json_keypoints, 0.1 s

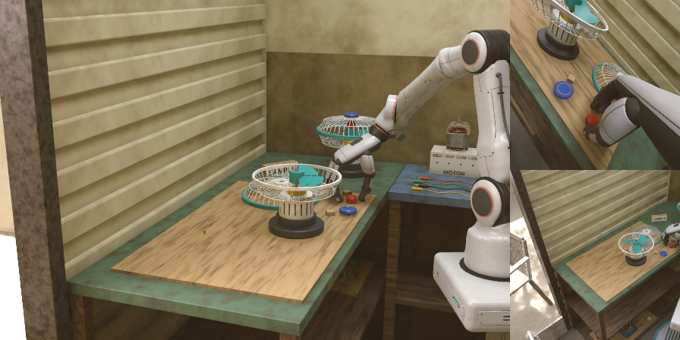R 361 -401 882, 0 0 -100, 100 3 0, 46, tips 21 32 177, 30 100 178, 5 100 178, -18 101 173, -39 104 155. Camera 665 1515 1490, -1 -96 -26, -100 1 0
{"arm": {"points": [360.5, -400.5, 1002.0, 327.8, -401.8, 881.9, 394.1, -399.9, 882.1], "thumb": [21.5, 32.5, 176.9], "index": [30.3, 100.1, 177.7], "middle": [5.3, 100.1, 177.9], "ring": [-17.7, 101.0, 172.7], "little": [-38.7, 104.0, 155.3]}}

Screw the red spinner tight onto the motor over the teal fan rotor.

{"arm": {"points": [359.8, -399.7, 1000.0, 327.4, -401.3, 879.8, 393.2, -399.4, 880.1], "thumb": [21.4, 32.6, 176.9], "index": [30.3, 99.3, 177.7], "middle": [5.3, 100.2, 177.8], "ring": [-17.7, 100.5, 172.7], "little": [-38.7, 104.1, 155.3]}}
